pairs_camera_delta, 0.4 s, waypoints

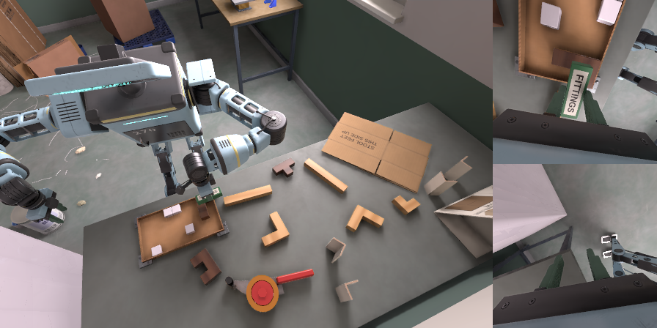R -744 204 922, 6 56 82, -20 -80 56, 44. L -157 123 941, 7 56 83, -38 -75 54, 34. Base. Camera 1731, -6 -56 -82

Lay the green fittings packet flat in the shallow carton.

R: position x=+0 y=+0 z=+1 | L: position x=-140 y=+41 z=-7 rotation rx=-0.5 ry=+0.0 rz=+0.7 grip=-7 | base forward=+0 left=+0 turn_left=+0.0
